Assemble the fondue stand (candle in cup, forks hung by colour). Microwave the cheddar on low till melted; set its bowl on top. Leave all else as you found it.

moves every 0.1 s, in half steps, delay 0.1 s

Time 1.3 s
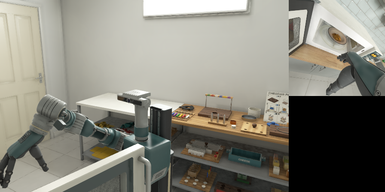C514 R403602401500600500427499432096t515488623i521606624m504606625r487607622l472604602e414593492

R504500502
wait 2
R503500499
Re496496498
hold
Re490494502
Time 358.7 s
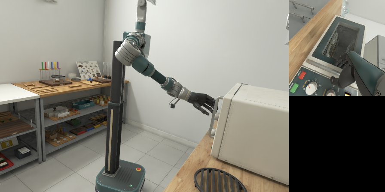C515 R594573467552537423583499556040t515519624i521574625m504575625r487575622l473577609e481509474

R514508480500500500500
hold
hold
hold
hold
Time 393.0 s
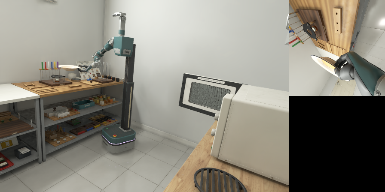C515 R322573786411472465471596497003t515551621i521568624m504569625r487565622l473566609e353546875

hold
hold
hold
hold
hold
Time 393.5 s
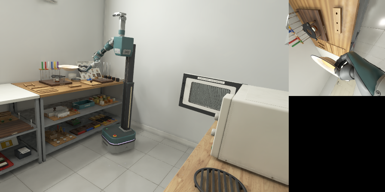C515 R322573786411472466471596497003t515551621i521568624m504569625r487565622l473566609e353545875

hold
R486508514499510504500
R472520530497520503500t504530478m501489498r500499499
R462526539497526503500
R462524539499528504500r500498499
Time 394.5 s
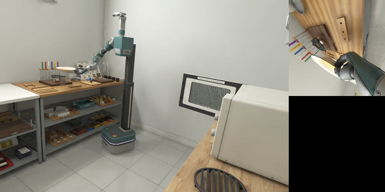C515 R308583800404472495472596504003t516551621i521568624m504569625r487564621l473566609e355548874

R461524536499526504500
R458526538499528504500
R457526539499526504500
R451524539499524502500
R445522537499520502500
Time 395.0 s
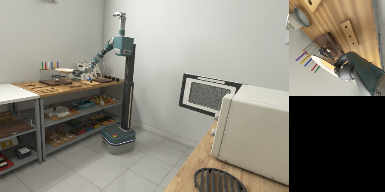C515 R296590811406472518473596510003t515551621i521568624m504570625r487565621l473566609e355551871

R443520532499514504500
R443518527500508504500
R442514523501504503500
R441512520
R439510520e483488487
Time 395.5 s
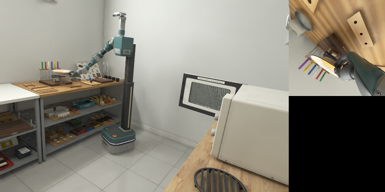C515 R281597820409473530475596512003t515551621i521568624m504570625r487565621l473566609e354551868

R441510520
R451510518
R463514514
R473516509
R478516507
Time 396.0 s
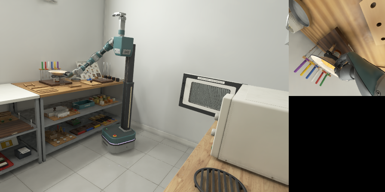C515 R266601825409473530475596512003t516551621i521568624m504570625r487565621l473566609e351549864

R488516504
R497512503
R502506501
hold
hold
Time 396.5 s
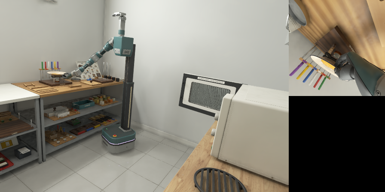C515 R262605826408473530475596512002t515551621i521568624m504569625r487565621l473566609e351550861

R504498500502500501500t503524485i500487496m500492498
R504500500t501509496i500496499m500497500r500499500
Rt500499500i500501500m500501500r500501500l500501500
R507502498t500499500i500502500m500502500r500502500l500502500
Rt500499499i500502500m500503500r500503500l500503500
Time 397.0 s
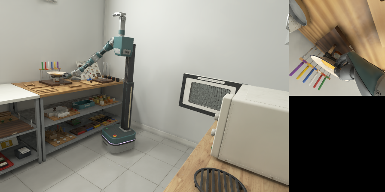C515 R262605826408473530476596513004t516549622i521568624m504569625r487565621l473567609e351550861

R507502498t500499499i500503500m500503500r500503500l500503500
R507502498t500493500i500506501m500506500r500506500l500506500
R510502497t499475502i500512501m500511500r500510500l500510500
R529500492t500463501i500517501m500515500r501513500l500512500
R545496487t500467501i500519500m500517500r501515500l499516499
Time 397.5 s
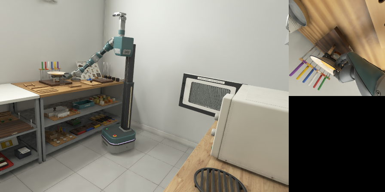C515 R263606826408472529475596513022t515539622i521576625m504577625r487572622l473574609e351551861

R557494485t500478501i500516500m500515500r500515500l499514499
R560490484t500491501i500508500m500508500r500509500l500508499
R572478478i500501500m500501500r500503500l500502500
R586466475i500497500m500497500
R597458470i500496500m500496500
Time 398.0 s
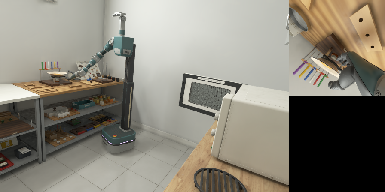C515 R278604821408473529475596513076t515505624i521596625m504595625r487590622l473592608e354552865

R599456471i500496500m500496500
R593456473i500496500m500497500
R581462477
R551476485
hold
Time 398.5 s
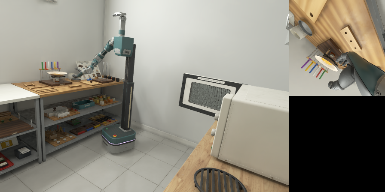C515 R301594814408473529476596512070t515505625i521590625m504590625r487590622l472591609e358554868

hold
hold
hold
hold
hold
